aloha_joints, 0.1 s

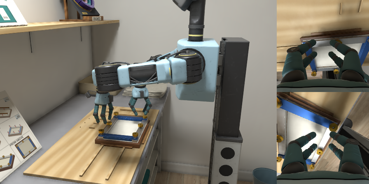R joints 60 38 -80 131 -113 98 66, 309 -83 923, 0 0 -100, -92 -39 0, 33, tips 18 -24 131, 19 25 131, -19 24 131, -19 -24 131. L joints 85 24 -98 94 -96 80 -26, 460 47 923, 0 0 -100, -11 -99 0, 33, tips 19 25 131, 19 -25 131, -19 -24 131, -19 24 131. Torso joints 735. Base. Camera 56 1143 1403, 20 -94 -29, -98 -21 0
[1.482, 0.414, -1.704, 1.635, -1.668, 1.405, -0.447, 0.30, 0.019, 0.025, 0.131, 0.019, -0.025, 0.131, -0.019, -0.024, 0.131, -0.019, 0.024, 0.131, 1.051, 0.669, -1.393, 2.285, -1.979, 1.715, 1.145, 0.29, 0.018, -0.024, 0.131, 0.019, 0.025, 0.131, -0.019, 0.024, 0.131, -0.019, -0.024, 0.131, 0.735, 0.000, 0.000, 0.000]

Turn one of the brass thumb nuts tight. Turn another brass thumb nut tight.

[1.466, 0.448, -1.686, 1.648, -1.682, 1.417, 0.125, 0.30, 0.019, 0.025, 0.131, 0.019, -0.025, 0.131, -0.019, -0.024, 0.131, -0.019, 0.023, 0.131, 1.121, 0.631, -1.457, 2.263, -1.950, 1.681, 0.583, 0.29, 0.018, -0.025, 0.131, 0.019, 0.025, 0.131, -0.019, 0.024, 0.131, -0.019, -0.023, 0.131, 0.735, 0.000, 0.000, 0.000]
